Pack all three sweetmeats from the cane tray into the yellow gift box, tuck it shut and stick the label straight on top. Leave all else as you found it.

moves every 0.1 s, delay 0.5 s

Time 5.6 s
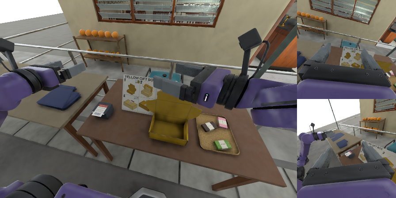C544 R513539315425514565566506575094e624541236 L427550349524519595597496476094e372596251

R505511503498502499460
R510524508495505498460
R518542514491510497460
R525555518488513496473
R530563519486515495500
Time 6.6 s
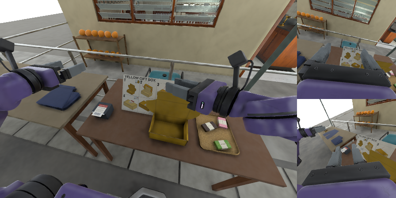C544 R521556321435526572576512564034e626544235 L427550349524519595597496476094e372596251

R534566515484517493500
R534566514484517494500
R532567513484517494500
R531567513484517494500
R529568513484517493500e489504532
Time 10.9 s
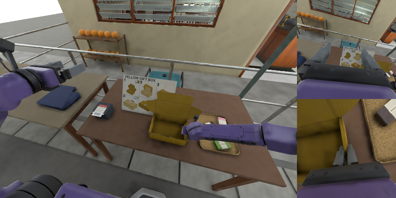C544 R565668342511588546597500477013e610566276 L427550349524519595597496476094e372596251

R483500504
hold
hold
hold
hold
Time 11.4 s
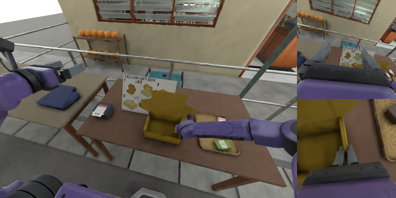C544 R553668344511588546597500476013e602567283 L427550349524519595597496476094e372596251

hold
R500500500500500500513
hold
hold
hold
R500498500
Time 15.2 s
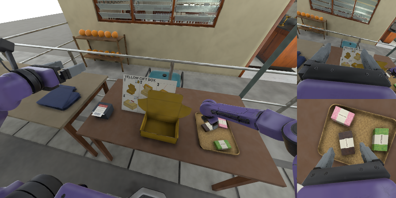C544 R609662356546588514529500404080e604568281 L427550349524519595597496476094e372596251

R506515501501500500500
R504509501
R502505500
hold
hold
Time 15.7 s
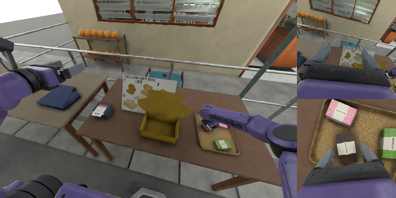C544 R613675357546588513529499404080e602577283 L427549349524519595597496476094e372596251

hold
R500500500500500500474
hold
hold
hold
hold
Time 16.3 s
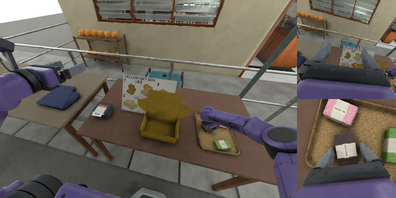C544 R614677357546588514529500404080e602579283 L427550349524519595597496476094e372596251

hold
R499492500
R497483499
R489472497500498500500
R478467493500495500500
R462468487500490500500e508470493
R448473483500486500500e506473493
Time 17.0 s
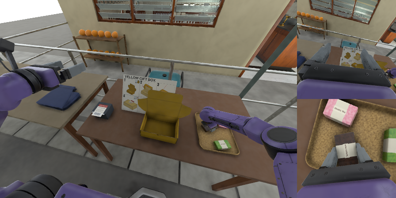C544 R614677357546588514529500404058e602579283 L427550349524519595597496476094e372596251

R439478480500484501500
R436480479500483501500
R434480479500482501500e494478500
R433481480500481501500e491481502
R432482483501481501500e487485505
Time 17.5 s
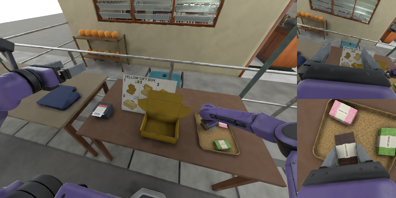C544 R606666355544588518536501407058e605568280 L427550349524519595597496476094e372596251

R432483488501481501500e482487508
R431485492501482501500e477491512
R431487497500481501500e473494514
R430490502500481501500e470499516
R429492506500481501500e467503517
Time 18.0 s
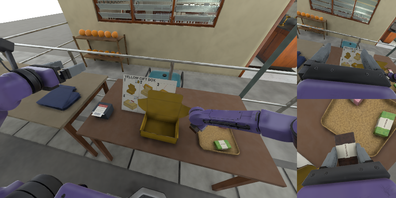C544 R578657346537588529559502419058e602558280 L427550349524519595597496476094e372596251

R429495512501481501500e464509518
R429498517501481501500e462512517
R430502521501480501500e461517516
R431503523501480502500e459520515
R435504523502481502500e462521512
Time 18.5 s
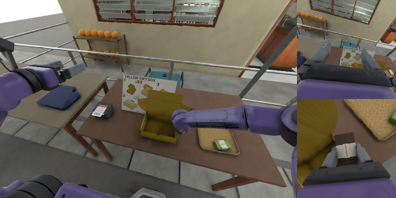C544 R548652344527588539579503439058e591556286 L427550349524519595597496476094e372596251

R442504521502484502500e465521509
R459503514502489501500
R478501508501493501500
R492499504
hold
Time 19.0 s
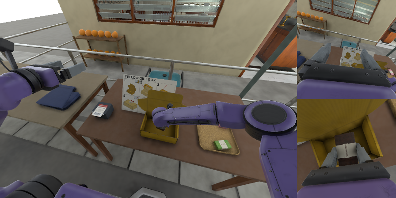C544 R518652352514588545593504464058e574563293 L427550349524519595597496476094e372596251

hold
hold
hold
R501509502
R501519504
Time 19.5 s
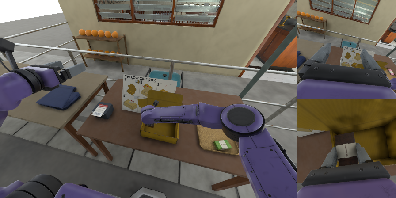C544 R505653357506588548597505477058e567567294 L427550349524519595597496476094e372596251

R502534507
R502543509e489531502 Le500499500
R503547509e489536501
R502544507
R502534504
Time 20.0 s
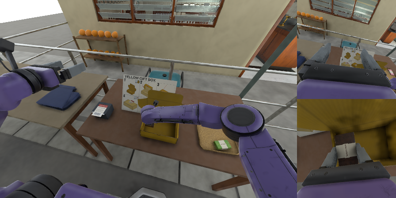C544 R505655357506588548597505477058e566569295 L427550349524519595597496476094e372596251

R501524501
R501513500
hold
R500502500
hold
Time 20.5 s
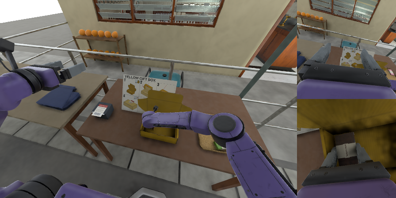C544 R506673361507588547597505477058e562582295 L427550349524519595597496476094e372596250

hold
R500500500500500500510
R500500500500500500504
R500499500
R500493499
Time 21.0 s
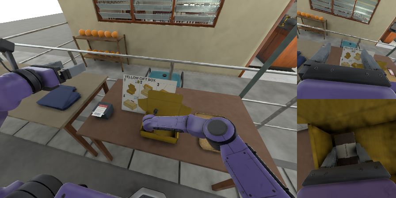C544 R506678361506588548597506477058e560584295 L427550349524519595597496476094e372596250

R501484499
R503470497500500499500e510480502
R506458494500501498500e515472502
R512448490499502497500e519464500
R520444486498505496500e522458497
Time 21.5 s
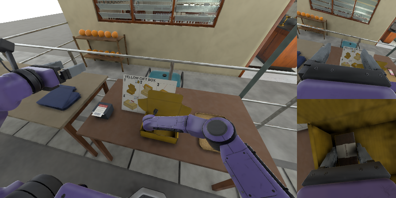C544 R506677361506588548597505477062e561584295 L427550349524519595597496476094e372596250

R530444483498510496500e526454493
R540447482498516498500e528455490
R548454482499520499500e530458487
R553460482499522500500e530463485
R556470481499523500500e530468483
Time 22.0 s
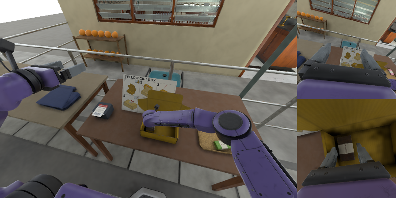C544 R509659358510588547597503475062e567571295 L427550349524519595597496476094e372596251

R559478481499523500500e530476483
R561489481499523500500e531482482
R564498482498523500500e531488483
R566508482498523500500e530495484
R568515481499523500500e531500484
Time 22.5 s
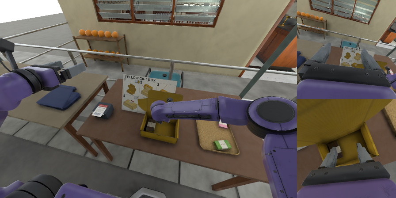C544 R529640351523588542587501450062e580553289 L427550349524519595597496476094e372596251

R569520480499522499500e531503483
R569521481499522500500e530504483
R568521481499522500500e529506482
R567521480499521500500e529508481
R567521480499520500500e529510480
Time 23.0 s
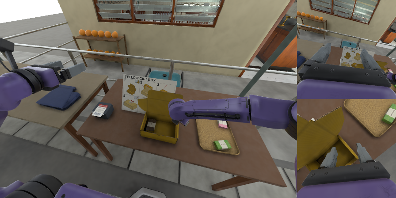C544 R556640343534589531565501424062e594548282 L427550349524519595597496476094e372596251

R566521480499520500500e528510479
R566521479500519500500e526511479
R565521478500518500500e525512478
R564521478500516500500e524513477
R560519480499515500500e521514479
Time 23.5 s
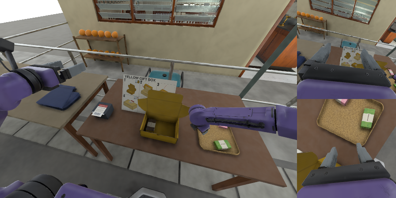C544 R585648334542589518538501408062e608551273 L427550349524519595597496476094e372596251

R545515485499511500500
R529509490500507499500
R513504495
hold
hold
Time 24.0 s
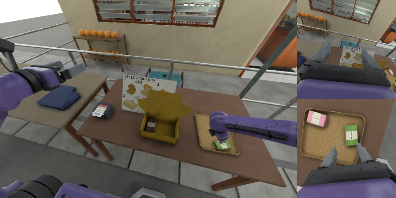C544 R612658326544590506513500401062e619556264 L427550349524519595597496476094e372596250

R500500500
hold
hold
R503508500
R506516501500499500500
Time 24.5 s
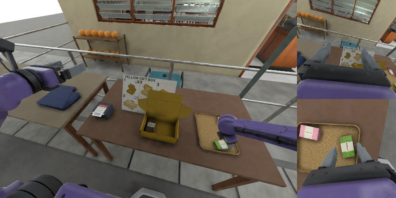C544 R620660323545589503507500400062e621558261 L427550349524519595597496476094e372596250

R511527501
R513533502500498500500
R513533501e499519507
R512529501e500520505
R509521500
R507515500
